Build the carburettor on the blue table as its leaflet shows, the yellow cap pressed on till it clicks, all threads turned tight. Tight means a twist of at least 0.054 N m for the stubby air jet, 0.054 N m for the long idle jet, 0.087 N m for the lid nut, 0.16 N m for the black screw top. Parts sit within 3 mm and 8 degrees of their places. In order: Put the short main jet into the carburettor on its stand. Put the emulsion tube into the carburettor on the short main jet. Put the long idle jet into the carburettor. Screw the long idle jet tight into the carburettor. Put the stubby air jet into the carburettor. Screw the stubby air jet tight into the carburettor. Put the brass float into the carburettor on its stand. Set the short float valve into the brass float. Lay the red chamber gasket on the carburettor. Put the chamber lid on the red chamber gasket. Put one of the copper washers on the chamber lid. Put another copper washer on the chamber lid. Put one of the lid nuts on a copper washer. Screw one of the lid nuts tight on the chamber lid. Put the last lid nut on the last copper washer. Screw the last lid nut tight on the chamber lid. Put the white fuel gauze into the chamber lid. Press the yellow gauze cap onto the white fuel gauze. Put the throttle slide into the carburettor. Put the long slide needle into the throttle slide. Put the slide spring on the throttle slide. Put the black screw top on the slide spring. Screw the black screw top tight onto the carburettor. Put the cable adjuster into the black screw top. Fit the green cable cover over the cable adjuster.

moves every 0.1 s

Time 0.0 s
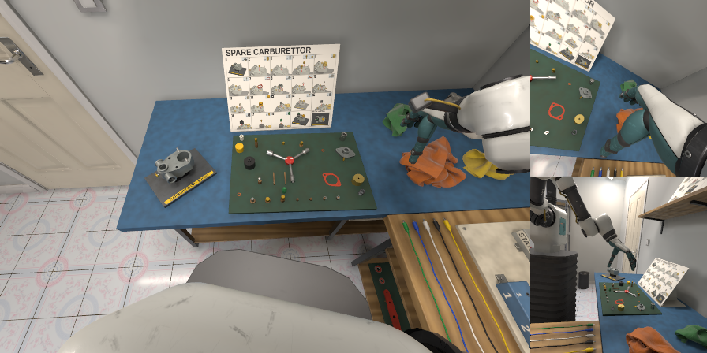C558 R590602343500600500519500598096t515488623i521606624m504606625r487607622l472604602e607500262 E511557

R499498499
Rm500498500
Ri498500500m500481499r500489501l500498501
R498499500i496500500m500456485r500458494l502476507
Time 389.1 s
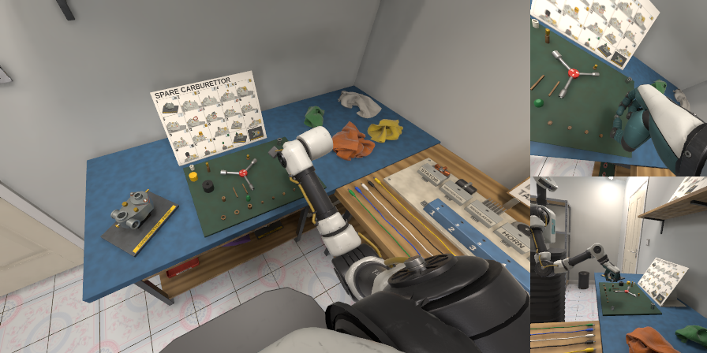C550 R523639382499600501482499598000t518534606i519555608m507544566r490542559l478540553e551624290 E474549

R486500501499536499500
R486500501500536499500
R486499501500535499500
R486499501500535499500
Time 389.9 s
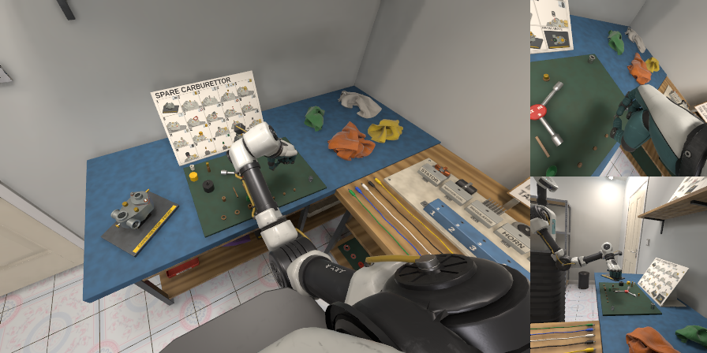C550 R514639383500600501565500576000t518534606i519555608m507544566r490542559l478540553e519620293 E474549

hold
R500498499500500499500
hold
hold
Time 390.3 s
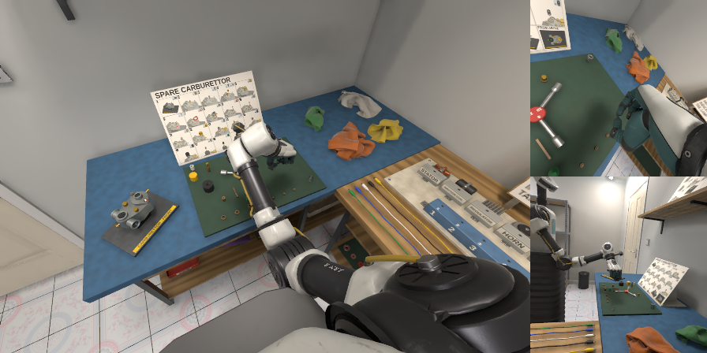C550 R513639384500600500566499575000t518534606i519555608m507544566r490542559l478540553e518620293 E474549

hold
B500500506
R500498498 B500500517
B500500530
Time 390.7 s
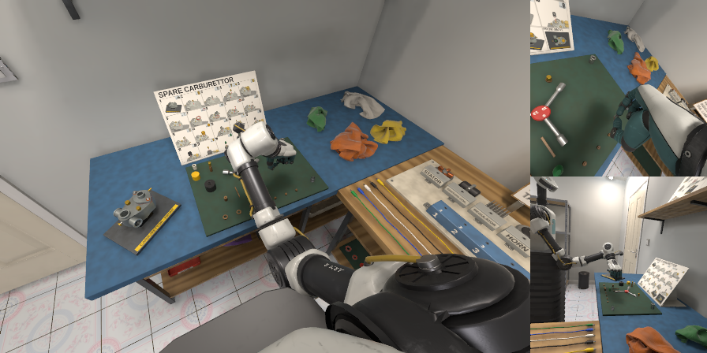C550 R513639384500600501566499575000t518534606i519555608m507544566r490542559l478540553e518620293 E474549

B500500542
B500500552
B500501562
B499501569
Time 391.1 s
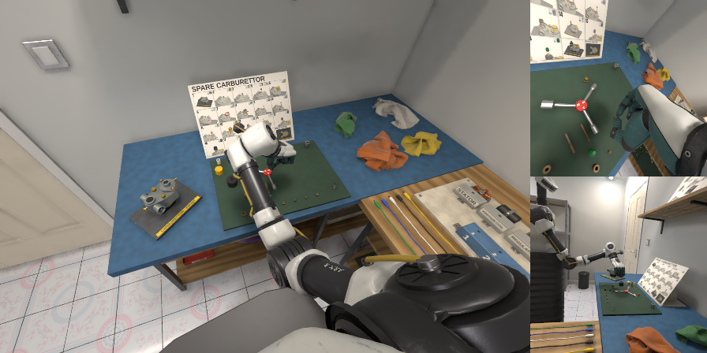C550 R513639383500600500566499575000t518534606i519555608m507544566r490542559l478540553e518620293 E474549

B499500574
B500500577
B500501578
B500501577
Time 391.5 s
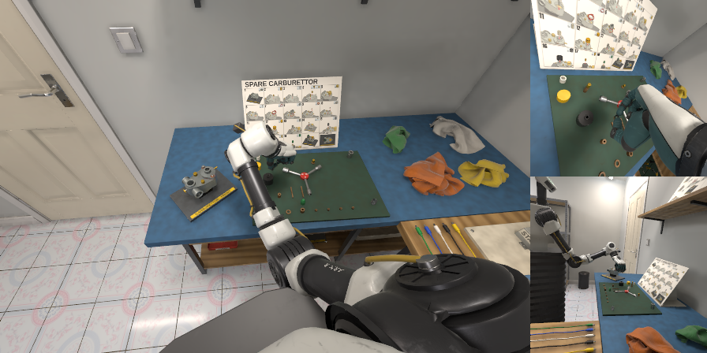C550 R513639383501600500566499575000t518534606i519555608m507544566r490542559l478540553e518620293 E474549

B500500574
B499500568
B499500561
B500500551
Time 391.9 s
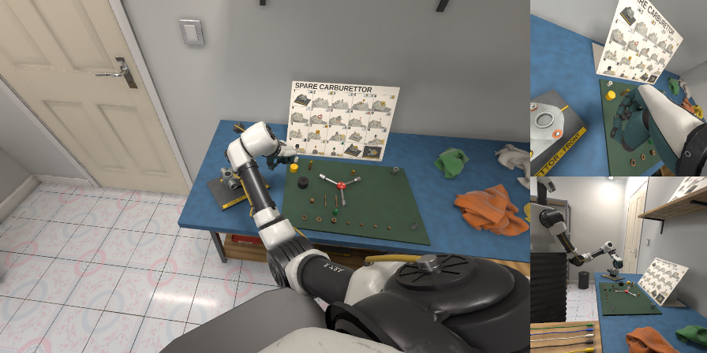C550 R514639383501600500566499575000t518534606i519555608m507544566r490542559l478540553e518620293 E474549

B500500540
B500501529
R499498499500500501500 B500501516
hold
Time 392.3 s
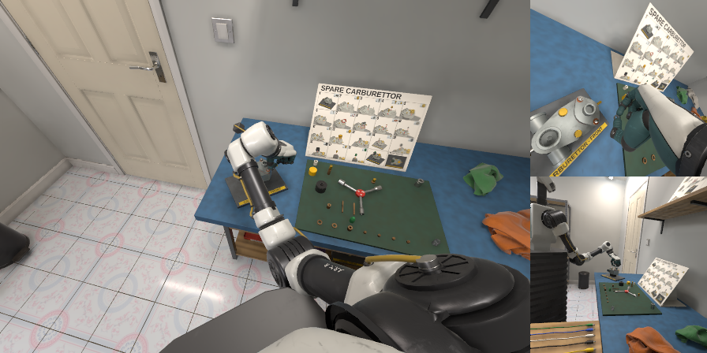C550 R513639383500600500566500575000t518534606i519555608m507544566r490542559l478540553e518620293 E474549

R500498499
hold
Rt501503499i500496498
hold
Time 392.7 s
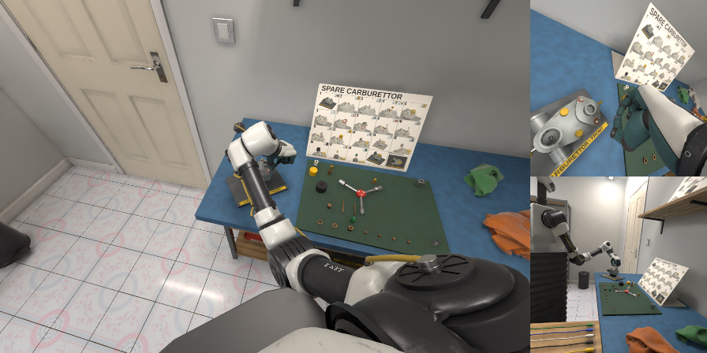C550 R513639384500600500566500575000t518534606i519555608m507544566r490542559l478540553e518620293 E474549

hold
R495498499500511500500
R490498500500522500500
R485498501500531500500
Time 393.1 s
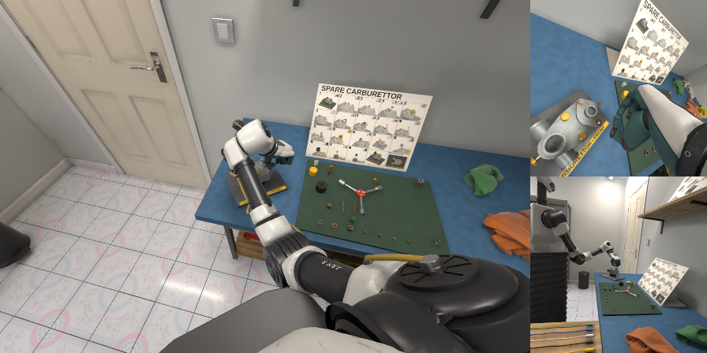C550 R512639384500600500576500564000t519534607i519554607m507544566r490542559l478540553e515617295 E474549

R484499501500533500500
R487502500500528499500
R491506499500519499500
R496509499500510500500
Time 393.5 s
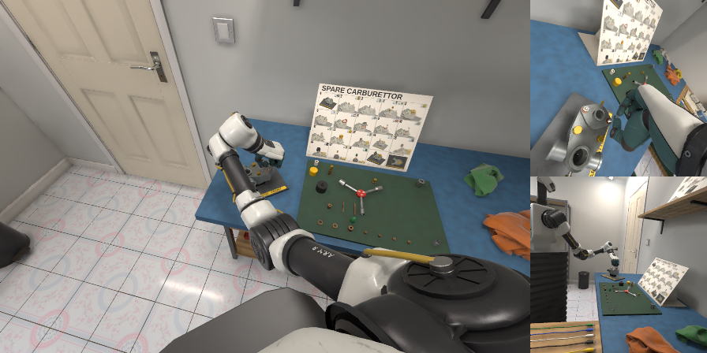C550 R507641384501600500595499531000t519534607i519554607m507544566r490542559l478540553e508610302 E474549

R499509499
R500505499
hold
hold
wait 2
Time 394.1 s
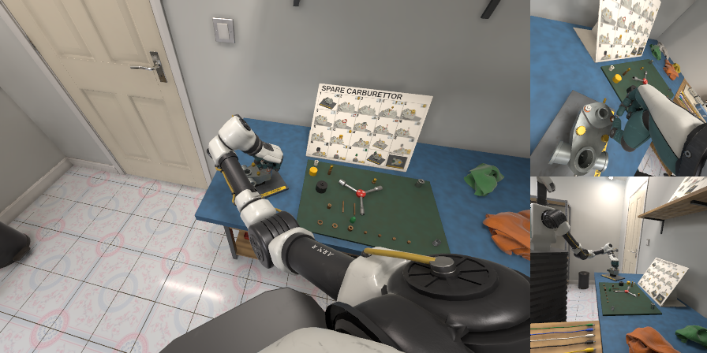C550 R506643384500600500596500528000t519534607i519554607m507544566r490542559l478540553e508609302 E474549

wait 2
R501500498502500501500
R501502497503500501500
R501501497503500501500
hold
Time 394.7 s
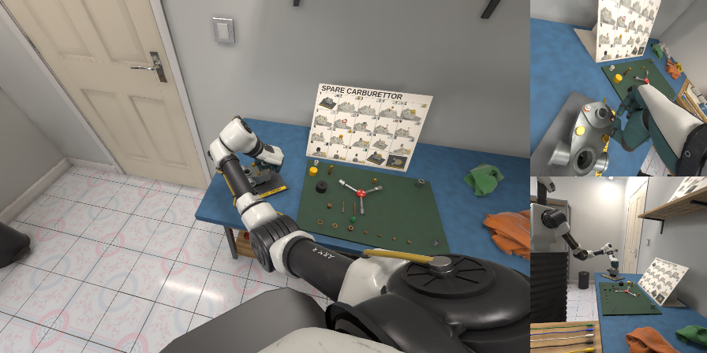C550 R507644384499600503596500528000t519534607i519554607m507544566r490542559l478540553e509611300 E474549

hold
hold
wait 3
R500499499
hold
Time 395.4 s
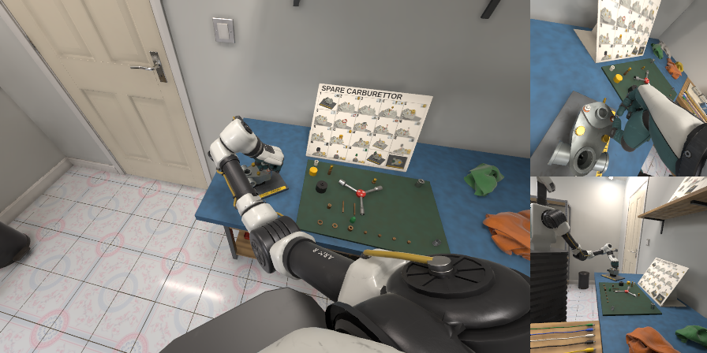C550 R507644384499600504596500528000t519534607i519554607m507544566r490542559l478540553e509611300 E474549

R500500499
R499501499t499504498i500497499
R499502499
R499501499
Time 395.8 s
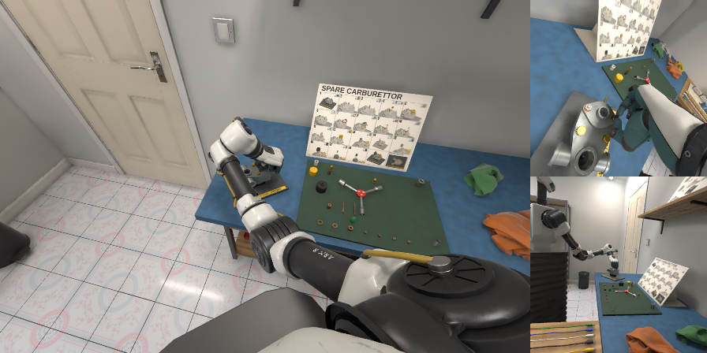C550 R507646384499600504596500528000t518534607i519555608m507544566r490542559l478540553e509611300 E474549

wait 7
R500499499
hold
hold
hold
hold
R500499498500513500500t500505498i501494497
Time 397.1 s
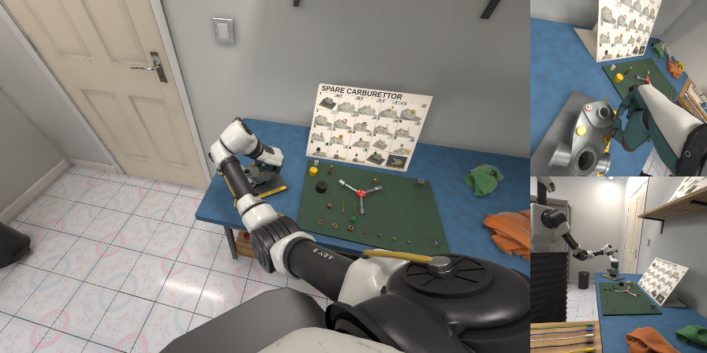C550 R507646384499600504596500527000t518534606i519555608m507544566r490542559l478540553e509611301 E474549

R499499498500527500500t501508496i502492495m500500499r499501499l500501499
R499499498499534500500m500500498r499501498
R499499498499533500500t501507497i501494497
R499499499498521500500t500502499i500498499m500500501r501500500l500499500
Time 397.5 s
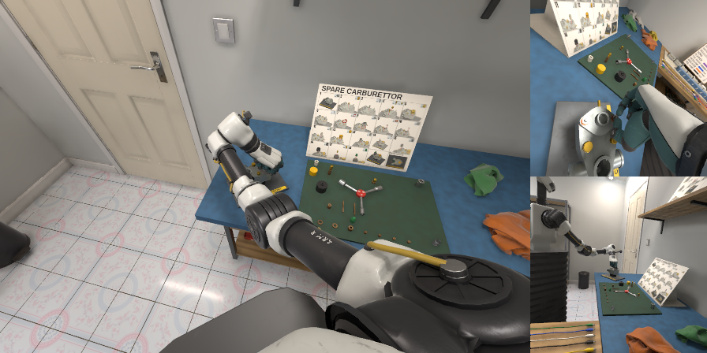C550 R507646384500600503599500483000t518534606i519554608m507544565r490542557l478541552e506602309 E474549

R500499499497509500500t500499500i499501500r501499501l500499501
R500499499497502501500t500496500i499503500
Rt500496500i499504500
hold
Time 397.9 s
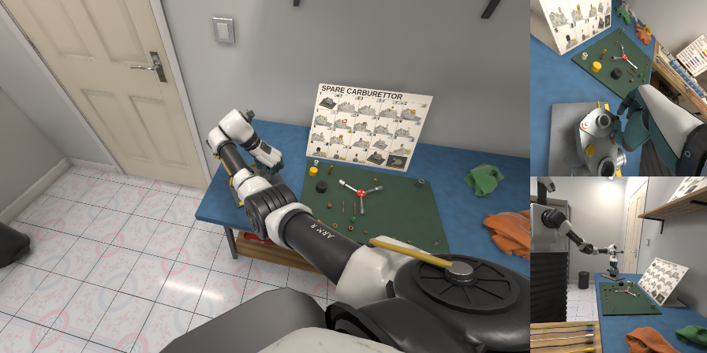C550 R507646384500600500598500479005t517531606i518558608m507544566r491541559l478540553e506598312 E474549

Rt500501500i499504500m500500502r500500502l501500502
Rt500502500m500499505
Ri500502500l500500502
Rt500501500m500500505r499500502l500500502
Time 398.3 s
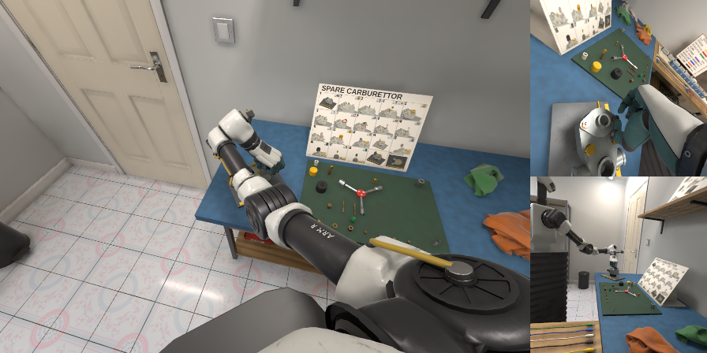C550 R507646384500600500598500480005t517532606i518561608m507543571r491541561l478540555e506598312 E474549

R500498499500488500500t500501500m500500502
R500498500500467500500m499500502r500500502l500500502
R500499499501450500500m499500502r500500502
R500499499501442500500r500500502l500500502
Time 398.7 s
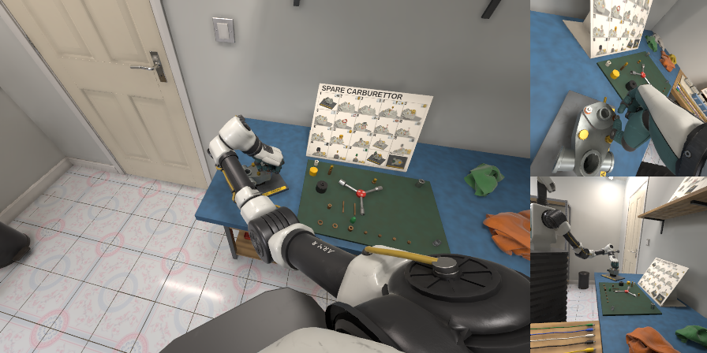C550 R507646384499600500596501529004t517533606i518561608m506543574r490541563l478540557e508608304 E474549

R500499499501440499500t500504500i500495500m500500501r500499503l501499502
R500499500501439499500l501499502
R500499501501445499500t500504500i500494500r500499502
R500498500501467500500i500499499
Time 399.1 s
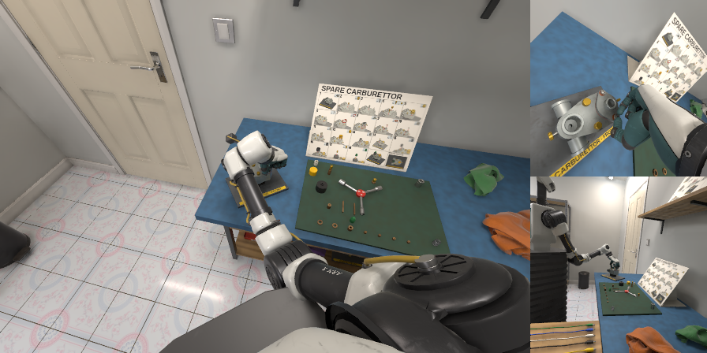C550 R507646385500600500548500588000t517536607i518557609m506543574r490540566l479539560e516621291 E474549

R500499499500495500500t500500499i500497498
R499500498500527500500t501502497i501496497m500500498r500500498l500500498
R498500498500550500500m500500497r500500497
R497500498500560500500m500500497l501500497
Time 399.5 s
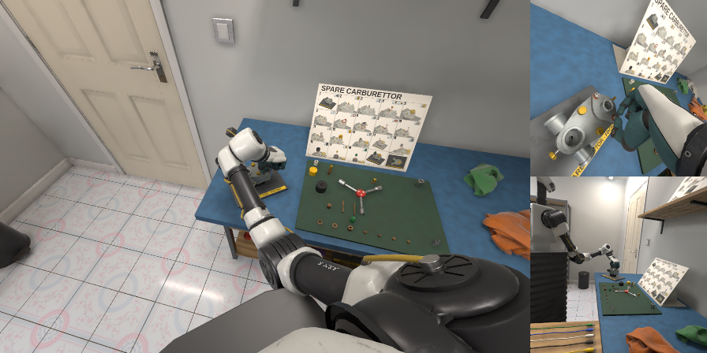C550 R507646385500600500579500561000t517535605i519556607m506543572r490540564l479539558e513618294 E474549

R497499498500560500500t501504499i501496499m500500497r500500497
R497499498500559500500m500500497r500500497l501500498
R498499498500555500500l500500498
R499498498499538500500t500501499i500498499m500500501r500500501l500500499
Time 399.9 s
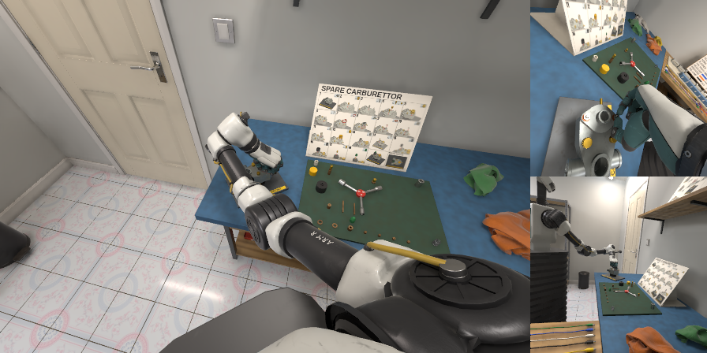C550 R506646384500600501599500488000t517536606i519556608m506543569r490540561l479539555e506602309 E474549

Rt500499500i500500499l500500501
R500499499500488500500t500497500i499503499
R500499499500465500500
R501499498500450500500t500499500i499503500m500500501l500500501
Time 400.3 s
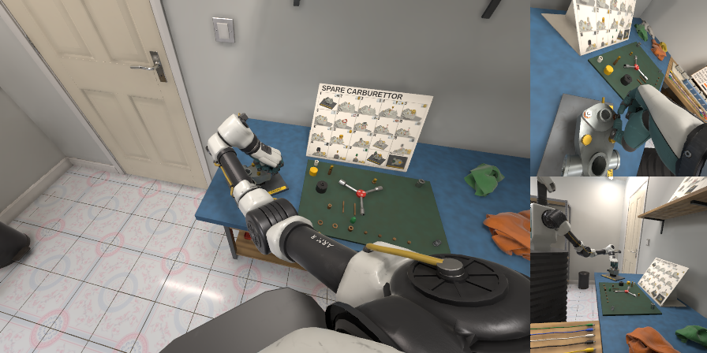C550 R506646384499600499599501511003t517533606i518559607m506543571r490540563l479539557e507604307 E474549

R501497499501444500500m500500502r500500502l500500502
R501498500501440499500t500504501i500496501m500500504r500500503l500500503
R501499501501438499500i500496501
R501499501501447499500t500504501i500496501
